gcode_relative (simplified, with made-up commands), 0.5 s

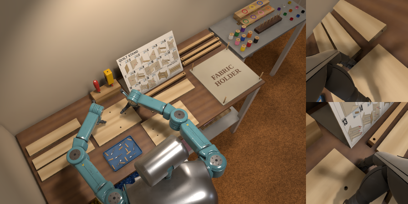R 659 31 868, 2 59 -81, 32 -77 -55, 96, tips 15 -12 123, 21 107 124, 4 106 125. L 610 248 856, 9 -33 -94, 24 -91 34, 96, tips 16 12 123, 22 -106 124, 4 -106 126. Base. Camera -200 148 2397, 48 -16 -86, -34 -94 -2

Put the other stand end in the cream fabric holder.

T1 G91 G1 X-2.4 Y12.6 Z-0.6 A0.0 B-0.1 C0.1 S92.3
T1 M100 (index) 0.3 -1.3 0.7
T1 M100 (middle) -0.6 -1.2 0.3
T2 G91 G1 X3.0 Y-12.7 Z0.4 A0.0 B0.0 C0.0 S93.3
T2 M100 (index) -1.1 1.9 0.6
